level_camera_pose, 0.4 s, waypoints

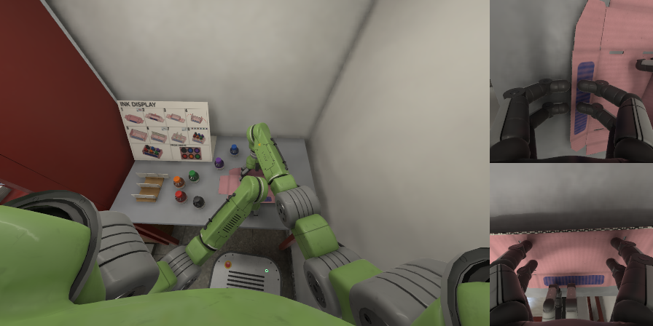R 52 699 386, -1 97 -26, 100 0 -3, 116, tips 17 -66 146, 18 66 146, -18 65 147, -18 -65 147. L 28 711 271, 1 98 20, 2 -20 98, 9, tips 18 15 130, 18 -10 129, -18 -10 129, -18 15 131. Base. Camera 718, 0 82 57, 100 0 0
R513675346499597474600500497116t500500500i500500500m500500500r500500500 L507678318501598520502480598009t500500500i500500500m500500500r500500500 B500500500

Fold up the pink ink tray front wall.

R513679344499596471600500498101t500500501i500493502 L507680320501598519502481598014i500495502m500496502
